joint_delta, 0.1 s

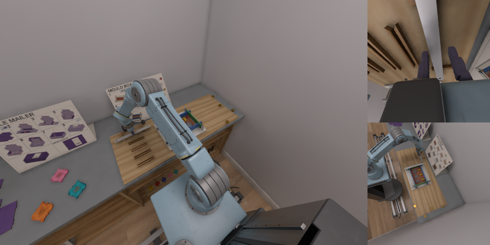R joints -5 58 19 86 -38 47 -67, 623 165 42, 0 0 -100, 100 0 0, 35. Torso joints 523. Base. Head -33 49. Camera 5 142 747, 55 -36 -76, -55 -84 0

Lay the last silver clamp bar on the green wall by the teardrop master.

R499510498496500493503500 B500500500
